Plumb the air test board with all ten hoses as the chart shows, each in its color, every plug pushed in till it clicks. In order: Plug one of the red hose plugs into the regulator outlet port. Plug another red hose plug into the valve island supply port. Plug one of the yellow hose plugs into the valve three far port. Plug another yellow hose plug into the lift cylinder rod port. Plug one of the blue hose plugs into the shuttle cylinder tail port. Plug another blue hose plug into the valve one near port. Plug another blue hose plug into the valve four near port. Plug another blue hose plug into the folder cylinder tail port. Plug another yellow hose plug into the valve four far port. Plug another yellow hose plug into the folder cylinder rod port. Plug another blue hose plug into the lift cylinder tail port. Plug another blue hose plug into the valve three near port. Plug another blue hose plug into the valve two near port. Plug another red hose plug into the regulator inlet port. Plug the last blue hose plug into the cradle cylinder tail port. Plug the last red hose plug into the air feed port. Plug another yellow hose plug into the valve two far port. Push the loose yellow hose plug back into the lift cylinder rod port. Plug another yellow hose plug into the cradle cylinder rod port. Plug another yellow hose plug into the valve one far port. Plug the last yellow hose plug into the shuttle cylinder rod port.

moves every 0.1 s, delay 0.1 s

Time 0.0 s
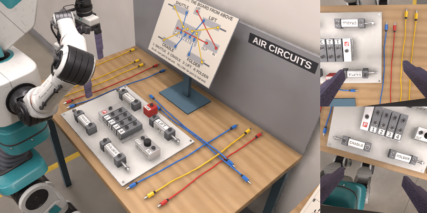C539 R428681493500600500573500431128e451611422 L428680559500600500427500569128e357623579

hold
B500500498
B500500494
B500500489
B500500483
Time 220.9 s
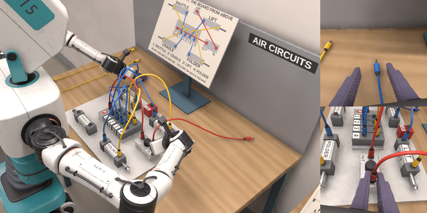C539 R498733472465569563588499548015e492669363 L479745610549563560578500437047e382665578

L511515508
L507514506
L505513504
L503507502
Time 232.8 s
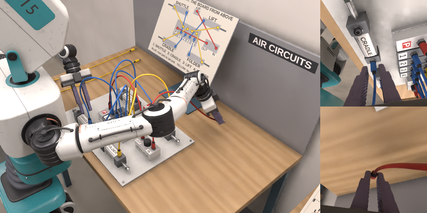C539 R565726501545588513485493599015e504658424 L424727516528580448585504552028e337664580

R452473511498507517500 L479498530502489515500
R451473514498508517500 L480501529503488515500
R452474516498509516500 L479502527503488516500
R452475519498509514500 L480502525503489516500e497496499
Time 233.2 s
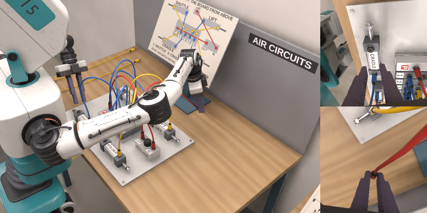C539 R545715506523597507499493600015e501651430 L415726529519587455573518566028e330663577

R453476522498509512500 L481502523503489515500e499495499
R455477525499509509500 L481502522503488515500
R457479527499510507500 L481502520503488516500
R458481529500511506500e479491531 L482501518503489516500
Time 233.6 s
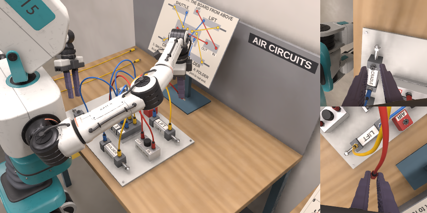C539 R525704516508600503514496599015e495647442 L406727539506592460554530579028e328662576

R459485532501511506500e476492531 L482501517503489515500
R460489534502512505500 L482502516503489515500
R462494535503514505500 L482502515503489515500
R470501532505514507500 L483502514503489515500
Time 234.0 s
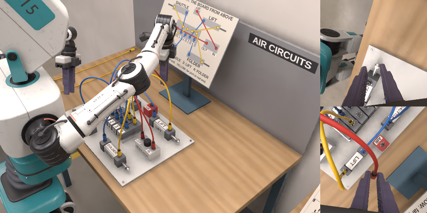C539 R506698530500600504532496595015e484644456 L399727546491593464532537587028e329661577

R478508526506514510500 L483502514504489515500
R486514517508512512500 L483502513504489515500
R492519510508510513500 L483502513503489515500
R498521503508509514500 L483502512503489515500
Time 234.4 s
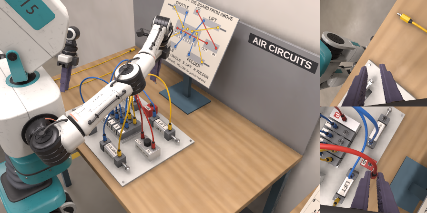C539 R498702540486598515551494586015e481649461 L391728553476591466507537593028e332661578

R500522500508508515500e524518477 L483503512503489515500
R502523497509507516500 L483503513503488515500e508498502
R502525495508506516500 L482503513503488515500e508498502
R501529496507505514500 L482504513503489515500e508498502
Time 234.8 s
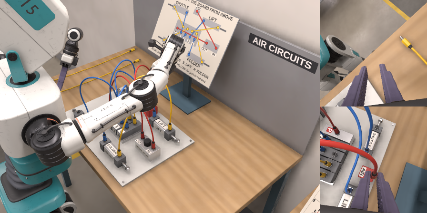C539 R498713540467590529562497579015e491657452 L383729558463585464482532593028e334661578

R498531499506504511500 L482505513503489515500
R495529503503503506500 L482505514503489515500
R493525505501501502500 L481505515503489515534
R495515504 L481506516503489515500
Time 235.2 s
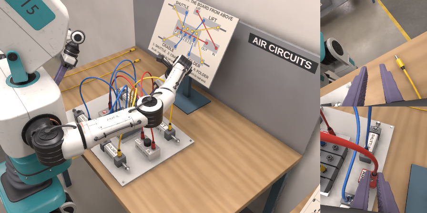C539 R496725540457582537566501575015e496669446 L375731564450577460460521589028e337660579

L481506517503489515500
L480507517503489515500
L481511516503490514500
L487520512503493510500
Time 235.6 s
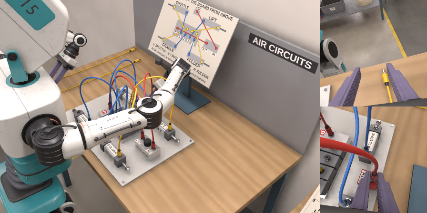C539 R496728541457582537566500575015e496671446 L367734572442566453442506581062e340662580

L493526507502496505500
L497518503
L499506501501500500500
hold
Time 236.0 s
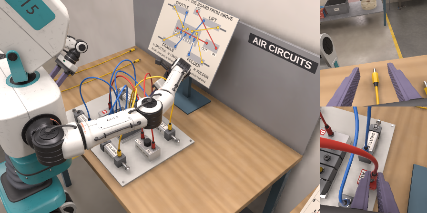C539 R496728541457582537566501575015e496671446 L364742574440563451437500578062e344665581

hold
R499506499 L500509499500500500466
R498511498 L500517499e508501501
R499510499 L500518499
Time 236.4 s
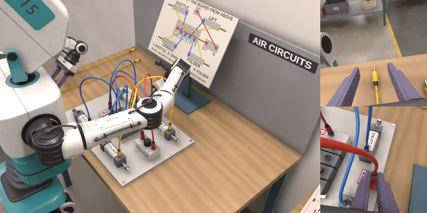C539 R495729540457582537566500575015e496671446 L364745574439563451437500578061e344666581

R500507500 L500515500500500499500
R499507500 L499513500
R499508500 L500511500
R500506500 L500507500
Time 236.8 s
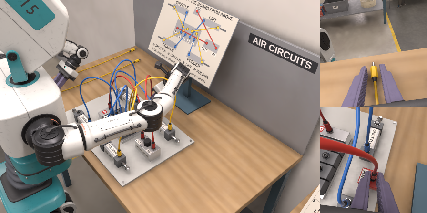C539 R495733540457582537566500575015e496673446 L364751574440563451437501578028e347667582

R500504500500500500500
hold
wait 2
L500501500500500500473
hold
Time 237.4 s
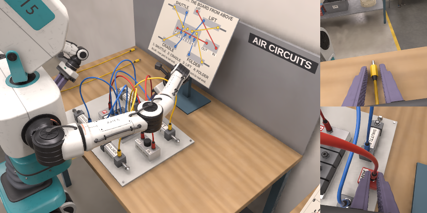C539 R495733540457582538566500575015e496674445 L364752574440563451437500578028e348668582

hold
hold
hold
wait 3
R500509500499500499500
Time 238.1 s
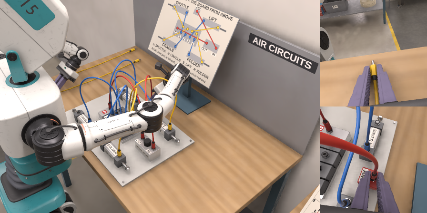C539 R495733540457582538566500575015e496674445 L364752574439563451437500578015e348668582

R499514500498500498500
R499516500498500498500
R499516500498500498500
R500516500497500498500 L500501501500500500500
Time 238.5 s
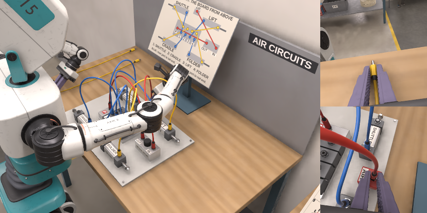C539 R495735540458583537566499575015e496674446 L364752574440563451437500578015e348668582

R500514500
R500508500499500499500
R500505500500500500500
R500502499500500501500
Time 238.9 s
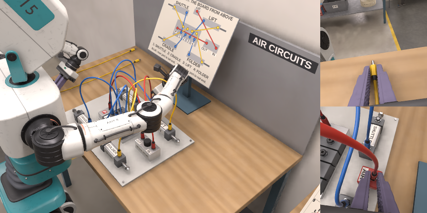C539 R495736540459583537566499575015e495675446 L364752574440563451437500578015e348668582

R501500499500500501500
R500499500 L500501501
hold
hold
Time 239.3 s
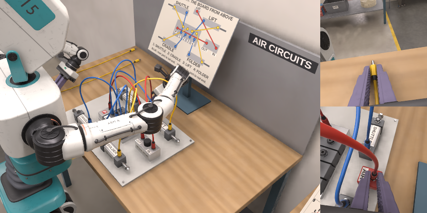C539 R495736540457582537566500575015e496675445 L364752574440563451437500578015e348668582

R500499500500500500510 L501499501
R500499499500500500509 L504487500500502497500
L507475499499504495500
L513474498499506491500
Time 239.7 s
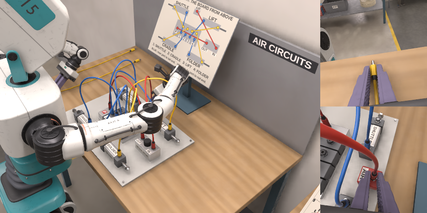C539 R495736540458583537566500575015e496675445 L364750574440564452438501579015e346667582

L520478497497509488500
L523481497497511487500
R501499500 L525483497497511486500
R506489495 L528484498497511486500
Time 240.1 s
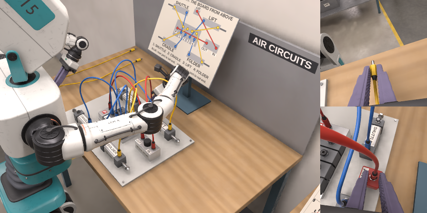C539 R495735540458583537566500575024e496675445 L372740573446572457450513586015e342663581

R511477491e505485494 L530484499497511486500
R511465491498499497500 L533483500497510486500
R507456495496497492500 L535484500497510486500e513489501
R502456500494495488500 L537484501497511486500
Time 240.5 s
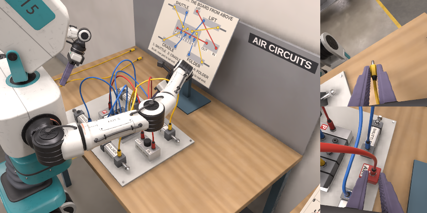C539 R499726537459584536565499576024e497669443 L385732572455581462469526592015e344660581

R500460503492494486500 L538484501497511485500
R500461503492494485500 L539485500497510485500
R502469498491493486504 L540486500498510486500
R516487486494495492500 L541487500498511486500
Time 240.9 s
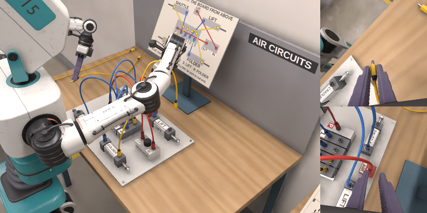C539 R500708538474593526558493581024e492655450 L402725572468588465491534593015e351656581

R531498474497498498500e506494489 L542487499497511485500
R538504467500499502500 L542487497497510485500
R537506466501499503500 L541488496498510486500e519495499
R535508464501500504500 L540490495498511486500e518494498
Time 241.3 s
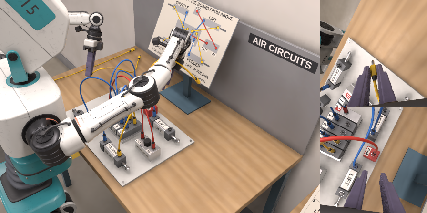C539 R511705528479596521554494584028e493652447 L421719572482592465515538591015e359654581

R534508463501500505500 L540491493497511485500
R530508461502500505500 L538492491497510485500
R526508459502500505500 L536493489498510485500
R522508455502500506500 L534494485498511485500
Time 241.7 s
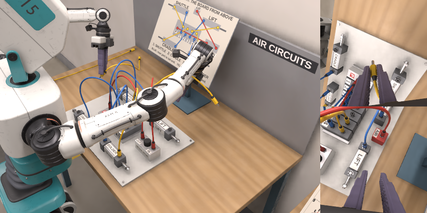C539 R525709512473594523554495584028e499656436 L438715569495593463538536585015e367653580

R517507453502500507500e511508466 L532495483497511485500
R511506452503500507500e510505459 L529497480497510486500
R507505451503500507540 L526499477497510486500
R504502450503499508540 L522500473497511485500e500506501
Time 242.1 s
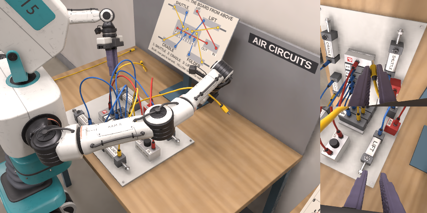C539 R533712492465590527555496584028e505659420 L452713561509591459558529576015e371655580

R502499450503499508540 L519502470497511485500e497505501
R503496450503500508540 L515504466497510485500
R507492451504500509540 L511506463497510486500
R513488456503500508540 L507507461497510486500
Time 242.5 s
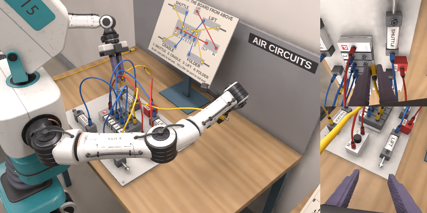C539 R535712470455583532555498584068e506663403 L461714548521586453575517564015e371658580

R517488461502500507539e501494514 L505509460497510487500
R512490475501499505500e500492520 L504513464497509489500
R505493489501499502500 L505517469498507491500
R500499498 L505521477499504494500
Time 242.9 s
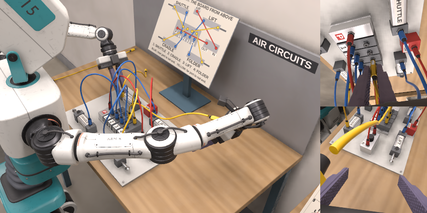C539 R540707454447577535555500583110e506662404 L463719531529579446586504551015e370664581

L504524486
L503517494
hold
hold
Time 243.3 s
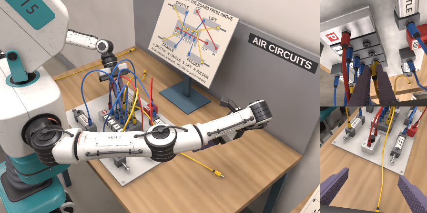C539 R541707453446577535555500584110e506662405 L465727524531576444588500548015e372669581

hold
L500500500
hold
hold
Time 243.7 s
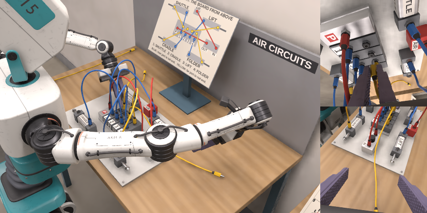C539 R540707453446577535555500584110e506661405 L465727524531577444588500548015e372669581

L500505500
L500509500
L500509500499499500500
L500506500
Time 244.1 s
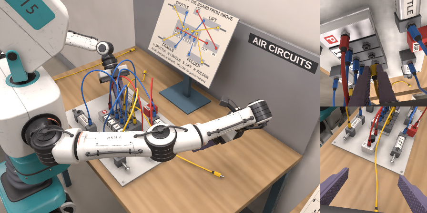C539 R540707453446577535555500584110e506661405 L465729524531577444588500548015e372670581

L500507500500500500500
L500508500e501499500
L500507500
hold
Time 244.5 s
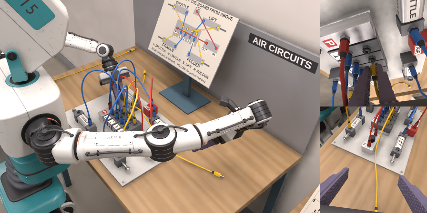C539 R540707453446577535555500584110e506662405 L465732524532576443587500549015e372671581

hold
hold
L501508500501500500500
L501513500502500501500
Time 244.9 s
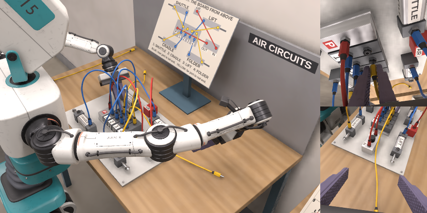C539 R540707453446577535555500584110e506662405 L465733524531576443587500549015e372671581

L501515500503500501500
L501516500503499502500
L501516501503499502500
hold
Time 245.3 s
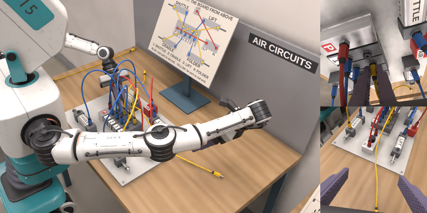C539 R540706453446577535555500584110e506662405 L465735523531577444587500548015e373671581

L501508501501500501500
L500505501500500500500
L500502501
L500499502500499500500
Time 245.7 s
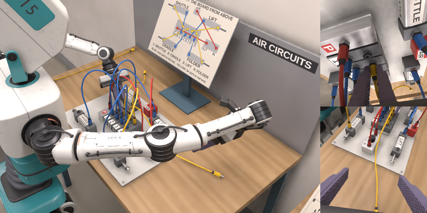C539 R540707453446577535555500584110e506662405 L465735523531577444588500548015e373672581

hold
L501498501
L501498501500500500500
hold
hold
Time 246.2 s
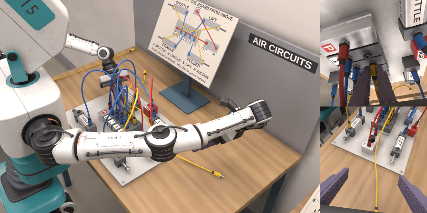C539 R540707453446577535555500584110e506662405 L465735523531577444587501549015e373672581

R503509499496500493460 L500498501500500499510
R507517498491500487460 L500498502500500499509
R508518498490500485460
R508518499490500484500
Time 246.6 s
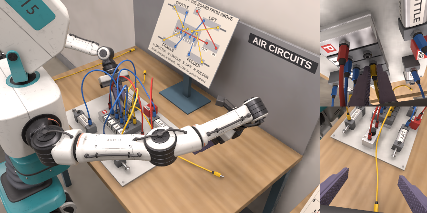C539 R542710452454584530555500584110e506661400 L465735523531576443588500548015e372672581

R509518498490500484460e496493483
R509518498491500485460 L499499501
R510517499491500485460 L496489506
R510517499490500484460 L492476515500499501500
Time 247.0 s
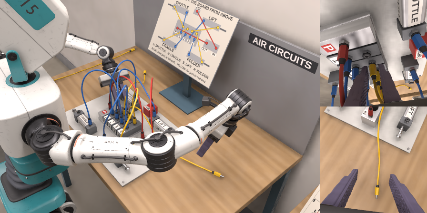C539 R546718452475596516555500584070e504659394 L465734524531576443587500548024e372672581

R510515499490500484461 L491467525501497504500
R510515499490500484500 L492464533502495508500e493479501
R511515499490500485500 L493467539502492512500e501475499
R510514499490500485500 L493475544503490514504
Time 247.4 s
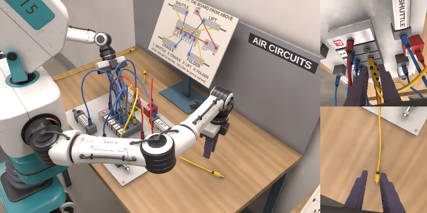C539 R550725451499600501555500584028e504658392 L462721534530579446585504553024e367665582

R510513499490500485500 L493487547506492514500
R510510499491500484500 L494496549509495512500
R509510499490500484500e501497510 L496507546513501508500
R508509499490500485500e502497515 L499514543515507505500
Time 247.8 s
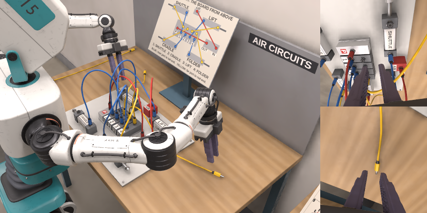C539 R555731451522596486555500584028e504658394 L459714555519588456576515563024e371658581

R508507499490500485500 L500516539516510503500
R508506499490500485534 L499516534517511502500e511492496
R507504499490500484500 L498515531517511501500e508492497
R505502499490500484500 L498513529517510501500e505498499
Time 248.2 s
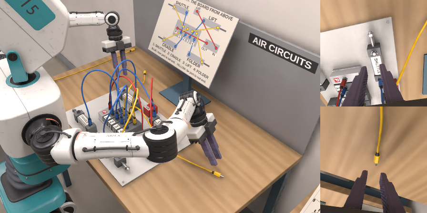C539 R558734451544585471555500584028e505658401 L458720572510596475583505555028e377656579

R504502499490500485500 L498513525516510502500e504500499
R504504499491500486500 L498512523516511502500e503496498
R503515499493500490500 L498510521516511501500
R502523500496500494500 L498509520516510501500
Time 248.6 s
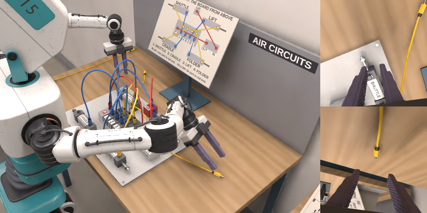C539 R560736450562568460555500584062e506660409 L457726584506600498591495541028e379655578

R501517500 L499509519516510502500
R500506500 L501509518516510502500
L502508518516510501500
L504506518516511501500
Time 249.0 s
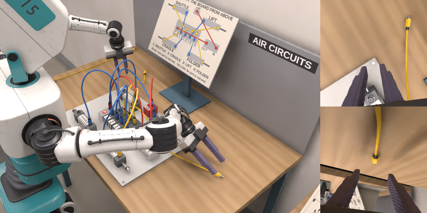C539 R561742450565563458555500584062e506664413 L457730592505598521597490524028e379654578

L506506518515511502500
L508506519515510502500
L511505521516510501500
L514504523516510501500
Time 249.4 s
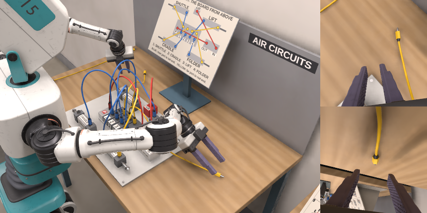C539 R561742450565563458555500584062e506664413 L460732600508590543599489505028e381654577

L517503525516510501500e512502496
L520502527516511501534e515502495
L524502530516511502500
L528502533515510501500
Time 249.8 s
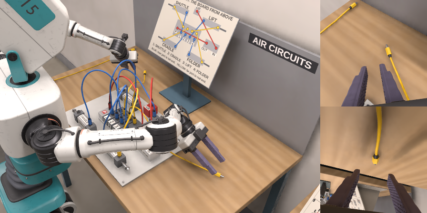C539 R561742450565563458555500584062e506664413 L467734611515577561599491487028e387655575

L532502535515510501500
L532504534515510501500
L522515524511507500500e514527494
L510524512505504500500
